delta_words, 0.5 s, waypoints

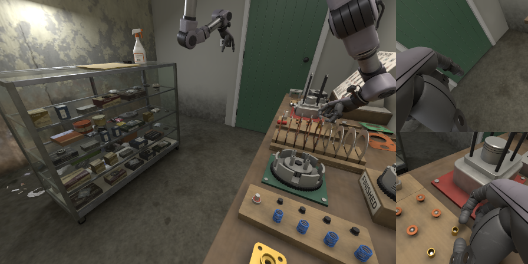R 591 307 713, -42 90 -4, 10 9 99, 11, tips 16 29 108, 23 65 109, 5 44 75, -11 40 66, -27 38 60. L 218 22 1348, 0 100 0, -72 0 -69, 71, tips 15 12 123, 26 -104 124, 5 -44 75, -11 -40 66, -27 -38 60. Base. Camera 1143, 0 46 89, 100 -1 0

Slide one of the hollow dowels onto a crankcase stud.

R left 10 down 23 away 13 close 1t500500499i500500500m500499499r500500499l500500499 L right 0 open 1t500500500i500500500m500500500r500500500l500500500 B500500500
